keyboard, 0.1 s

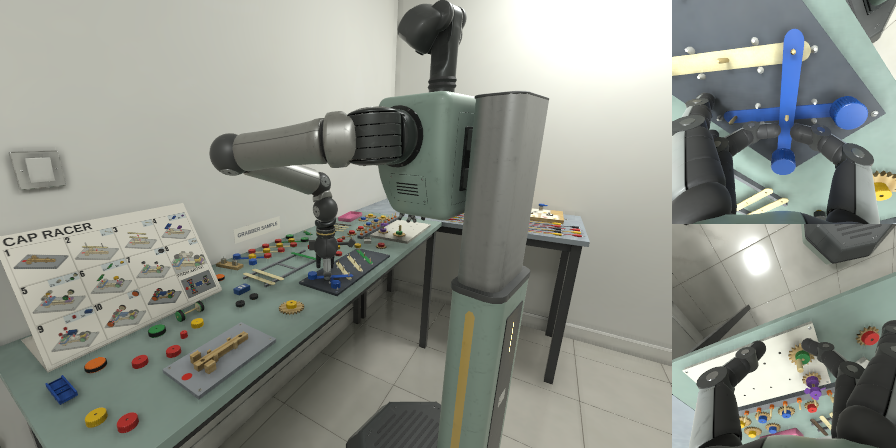R 364 347 1330, -1 100 0, -78 0 -62, 41, tips 0 -31 145, 23 102 129, 0 28 146, -23 102 129. L -36 444 940, -1 100 7, 9 7 -99, 9, tips 0 16 129, 23 -82 143, 0 -11 130, -23 -86 142. Base. Camera 460, 0 27 96, 100 1 0

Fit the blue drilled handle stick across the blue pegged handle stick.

L> x9 middle 0 0 1
